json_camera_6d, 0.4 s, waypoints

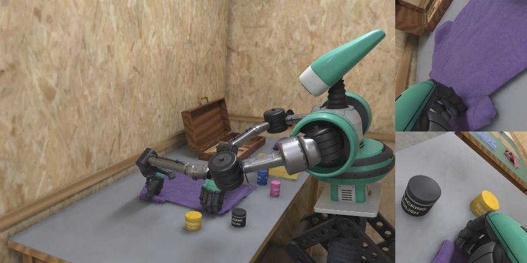R 71 285 1505, -2 96 26, -49 22 -85, 26, tips 15 26 124, 21 67 126, 4 67 125, -12 68 122, -27 70 109. L -178 252 1600, -27 89 36, -39 24 -89, 37, tips 15 -21 124, 21 -73 126, 4 -73 125, -12 -74 121, -28 -75 109. Base. Camera 690, 2 -96 -26
{"right": {"position": [0.071, 0.285, 1.505], "rotation": [0.874, 0.141, -0.465, -0.485, 0.223, -0.845], "gripper": 0.026, "thumb": [0.015, 0.026, 0.124], "index": [0.021, 0.067, 0.126], "middle": [0.004, 0.067, 0.125], "ring": [-0.012, 0.068, 0.122], "little": [-0.027, 0.070, 0.109]}, "left": {"position": [-0.178, 0.252, 1.600], "rotation": [0.878, 0.381, -0.289, -0.394, 0.236, -0.888], "gripper": 0.037, "thumb": [0.015, -0.021, 0.124], "index": [0.021, -0.073, 0.126], "middle": [0.004, -0.073, 0.125], "ring": [-0.012, -0.074, 0.121], "little": [-0.028, -0.075, 0.109]}, "base": [0.000, 0.000, 0.000]}

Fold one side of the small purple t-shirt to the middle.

{"right": {"position": [0.070, 0.288, 1.506], "rotation": [0.874, 0.140, -0.465, -0.485, 0.223, -0.845], "gripper": 0.026, "thumb": [0.015, 0.026, 0.124], "index": [0.021, 0.067, 0.126], "middle": [0.004, 0.067, 0.125], "ring": [-0.012, 0.068, 0.122], "little": [-0.027, 0.070, 0.109]}, "left": {"position": [-0.179, 0.256, 1.601], "rotation": [0.879, 0.381, -0.288, -0.394, 0.236, -0.888], "gripper": 0.037, "thumb": [0.015, -0.020, 0.124], "index": [0.021, -0.073, 0.126], "middle": [0.005, -0.073, 0.125], "ring": [-0.012, -0.074, 0.121], "little": [-0.027, -0.076, 0.109]}, "base": [0.000, 0.000, 0.000]}
